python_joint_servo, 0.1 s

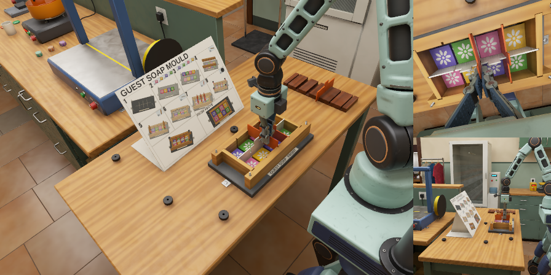R joints 37 22 34 133 -24 31 17, 371 -36 84, -1 0 -100, 0 -100 0, 1. Torso joints 411. Base. Camera -33 522 774, 56 -44 -70, -69 -72 -10
arm.servo_j([0.644, 0.389, 0.600, 2.318, -0.427, 0.546, 0.288])
arm.gripper.move(0.001)
torso.move(0.411)
base.move(0.000, 0.000, 0.000)

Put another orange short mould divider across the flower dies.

arm.servo_j([0.630, 0.403, 0.585, 2.320, -0.444, 0.531, 0.303])
arm.gripper.move(0.000)
